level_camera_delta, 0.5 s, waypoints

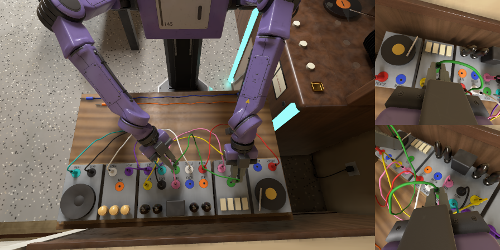R -41 675 126, 52 71 -48, -68 0 -73, 11. L 177 671 80, 2 77 -64, -100 -1 -4, 11. Base. Camera 802, 1 93 37, 100 -2 0

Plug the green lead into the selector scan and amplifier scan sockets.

R499515501500501500489 L500517501499500500489 B500500500
